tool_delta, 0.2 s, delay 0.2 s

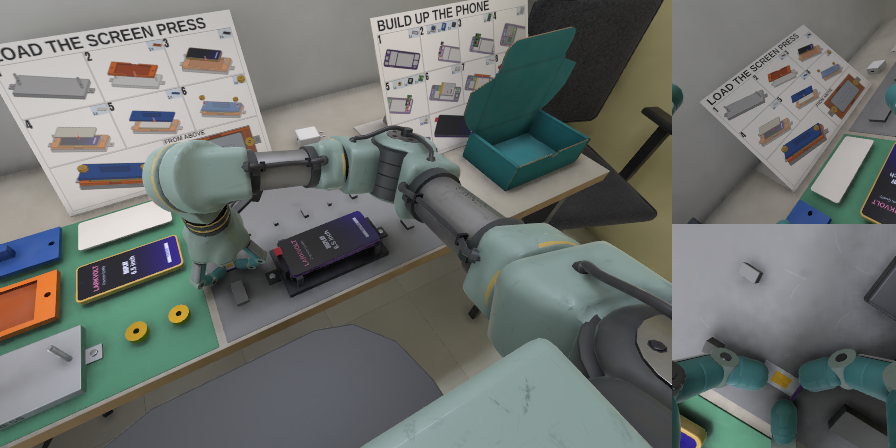R -184 483 323, -8 98 16, 46 18 -87, 24, tips 0 -20 132, 17 10 132, -17 10 132. L -463 242 223, 25 6 97, 97 1 -25, 142, tips 0 82 147, 71 -41 147, -71 -41 147. Base. Head -27 49. Camera 1287, 0 76 65, 100 0 0

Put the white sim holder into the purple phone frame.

R500500503500500500492t500505500i497498500m503498500 L500500500500500500500 B500500500 E500500
